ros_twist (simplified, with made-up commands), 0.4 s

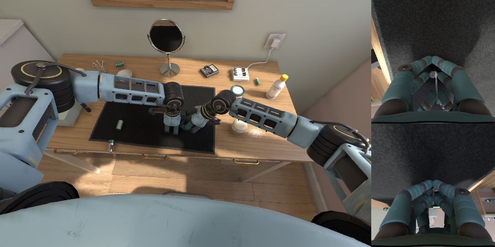R 442 38 37, 0 58 -82, -100 0 0, 0, tips 19 -7 131, 19 6 130, -19 8 131, -19 -8 131. L 435 97 20, 1 8 -100, 100 0 1, 0, tips 19 4 132, 19 -8 133, -19 -15 131, -19 17 131. Base. Head 6 60. Camera 120 6 618, 49 5 -87, 10 -100 0

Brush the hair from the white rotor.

right_twist: {linear: {x: -0.002, y: -0.022, z: 0.000}, angular: {x: 0.00, y: 0.00, z: 0.00}}
right_gripper: {position: 0.000}
right_thumb: {thumb_x: 0.000, thumb_y: 0.000, thumb_z: 0.000}
right_index: {index_x: 0.000, index_y: 0.000, index_z: 0.000}
right_middle: {middle_x: 0.000, middle_y: 0.000, middle_z: 0.000}
right_ring: {ring_x: 0.000, ring_y: 0.000, ring_z: 0.000}
left_twist: {linear: {x: 0.000, y: 0.000, z: 0.000}, angular: {x: 0.00, y: 0.00, z: 0.00}}
left_gripper: {position: 0.000}
left_thumb: {thumb_x: 0.000, thumb_y: 0.000, thumb_z: 0.000}
left_index: {index_x: 0.000, index_y: 0.000, index_z: 0.000}
left_middle: {middle_x: 0.000, middle_y: 0.000, middle_z: 0.000}
left_ring: {ring_x: 0.000, ring_y: 0.000, ring_z: 0.000}
cmd_vel: {linear: {x: 0.000, y: 0.000}, angular: {z: 0.000}}
head: {pan: 0.00, tilt: 0.00}
